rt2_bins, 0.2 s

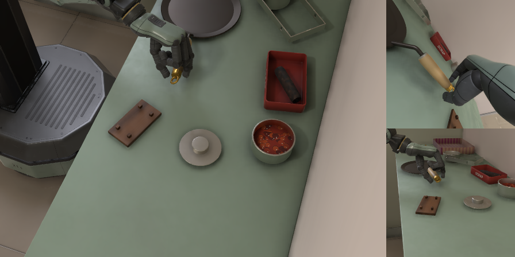R 667 -183 53, 33 -39 -86, 94 12 31, 20, tips 19 29 149, 20 84 150, 8 53 90, -13 48 79. Camera 1009 -949 1122, -19 49 -85, 93 36 0

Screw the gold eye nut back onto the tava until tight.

0 127 128 128 133 90 128 212 128 128 128 128 128 128 128 128 128 128 128 128
